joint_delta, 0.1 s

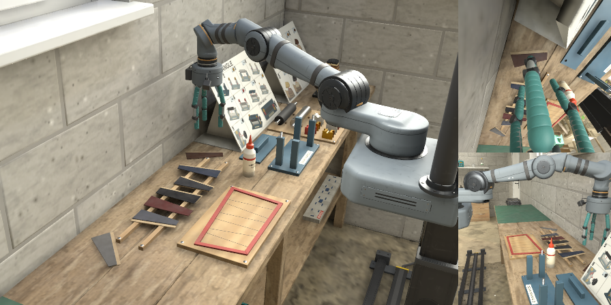R joints 10 10 69 34 -28 94 -27, 691 -202 133, -2 2 -100, -37 -93 -1, 77. Torso joints 822. Base. Camera -41 1288 855, 36 -82 -45, -91 -41 3

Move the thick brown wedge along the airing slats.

R497505499501500500499500 T475 B500500500
